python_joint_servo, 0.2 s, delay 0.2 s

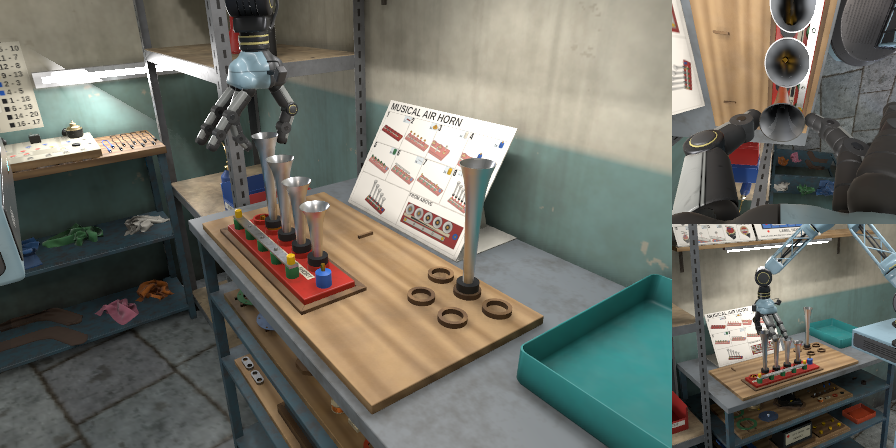R joints -9 42 31 102 -29 45 -127, 627 356 260, 0 0 -100, -100 -3 0, 58, tips 0 -42 176, 30 124 157, 0 39 178, -30 124 157. Torso joints 709. Base. Camera 210 -593 523, 48 77 -42, 84 -54 -4
arm.servo_j([-0.162, 0.726, 0.546, 1.780, -0.509, 0.787, -2.209])
arm.gripper.move(0.058)
arm.move_thumb(0.000, -0.042, 0.176)
arm.move_index(0.030, 0.124, 0.157)
arm.move_middle(0.000, 0.039, 0.178)
arm.move_ring(-0.030, 0.124, 0.157)
torso.move(0.709)
base.move(0.000, 0.000, 0.000)

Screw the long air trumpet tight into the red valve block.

arm.servo_j([-0.166, 0.722, 0.539, 1.781, -0.502, 0.784, -2.184])
arm.gripper.move(0.043)
arm.move_thumb(0.000, -0.037, 0.176)
arm.move_middle(0.000, 0.030, 0.178)
arm.move_ring(-0.030, 0.125, 0.157)
